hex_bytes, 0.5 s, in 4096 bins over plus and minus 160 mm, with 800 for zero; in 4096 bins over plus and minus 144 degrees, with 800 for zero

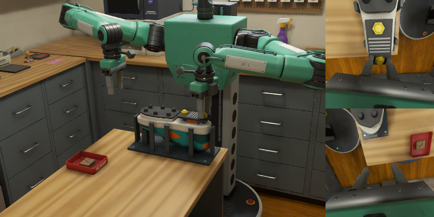R -199 473 1394, 0 100 -1, -41 -1 -91, 58. L 125 525 1244, 0 100 -1, 63 1 77, 32. Base. Camera 1547, -1 37 93, 100 4 0

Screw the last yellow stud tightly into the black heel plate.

8008008008008008007928047FF7FF7FF8007FCFFF800800800
